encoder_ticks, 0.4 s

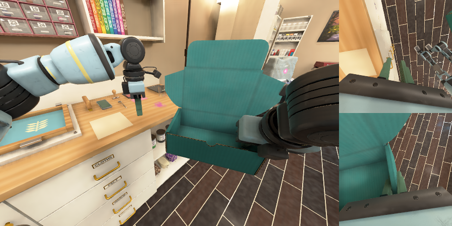R joints 151 34 -95 121 80 -85 87, 510 -107 1012, 58 0 -82, 0 -100 0, 9. L joints 148 40 -96 82 107 -103 -10, 564 266 1024, -1 1 -100, -80 -60 0, 24. Torso joints 313. Base. Head 18 30. Camera 227 29 1239, 82 27 -50, 31 -95 0
3766,2434,969,3423,2958,1077,3043,9,3729,2505,955,2983,3266,874,1932,24,313,0,0,2048,2254,2389

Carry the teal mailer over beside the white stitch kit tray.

3766,2435,970,3423,2959,1078,3043,0,3730,2505,955,2984,3266,874,1932,24,313,108,-42,1930,2254,2389
